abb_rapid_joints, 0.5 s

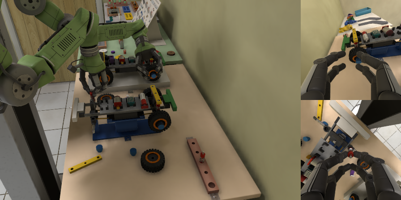R joints -56 -59 71 94 50 -134 -27, 210 -7 159, 0 1 -100, -67 75 0, 9, tips 19 -13 146, 18 13 145, -18 4 147, -18 -6 146. L joints 18 -25 55 56 106 -121 17, 440 80 162, 12 -90 -42, -97 0 -26, 26, tips 18 21 147, 18 -21 146, -18 -21 147, -18 21 146. Torso joints 819. Base. Camera 281 -809 670, 14 80 -58, 99 -17 0
T_ROB_R: MoveAbsJ [-55.6,-59.3,71.4,93.7,49.7,-133.7,-26.7], vmax, fine, tool0;
T_ROB_R: g_MoveTo 9.4;
T_ROB_R: Set_thumb [18.6,-12.8,145.8];
T_ROB_R: Set_index [18.4,12.6,145.2];
T_ROB_R: Set_middle [-18.4,3.9,146.5];
T_ROB_R: Set_ring [-18.4,-6.2,146.3];
T_ROB_L: MoveAbsJ [18.1,-24.6,54.6,56.1,105.7,-121.2,16.7], vmax, fine, tool0;
T_ROB_L: g_MoveTo 25.8;
T_ROB_L: Set_thumb [18.1,21.1,146.9];
T_ROB_L: Set_index [18.4,-20.7,146.4];
T_ROB_L: Set_middle [-18.4,-20.9,147.0];
T_ROB_L: Set_ring [-18.4,20.9,146.3];
Set_torso [819.3];
Set_base [0.0,0.0,0.0];

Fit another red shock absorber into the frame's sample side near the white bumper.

T_ROB_R: MoveAbsJ [-55.6,-58.5,69.7,93.6,48.5,-132.0,-27.9], vmax, fine, tool0;
T_ROB_R: g_MoveTo 0.0;
T_ROB_R: Set_thumb [18.7,2.7,138.8];
T_ROB_R: Set_index [18.4,-8.4,134.9];
T_ROB_R: Set_middle [-18.4,-20.5,132.0];
T_ROB_R: Set_ring [-18.4,17.9,132.8];
T_ROB_L: Set_thumb [18.0,21.1,146.9];
T_ROB_L: Set_index [18.4,-20.1,146.5];
T_ROB_L: Set_middle [-18.4,-20.8,147.0];
T_ROB_L: Set_ring [-18.4,21.0,146.3];
